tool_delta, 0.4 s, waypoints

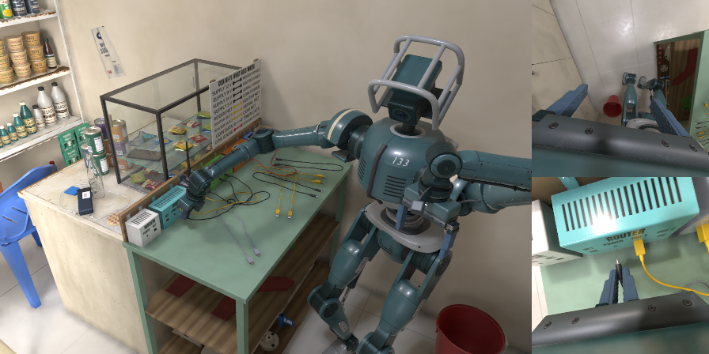R -289 967 1261, -37 90 21, 49 0 87, 9. L 369 626 742, 0 100 0, -58 0 82, 110. Base. Camera 1800, 1 53 85, 100 -2 0

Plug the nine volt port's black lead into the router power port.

R511499511500500500491 L500500500
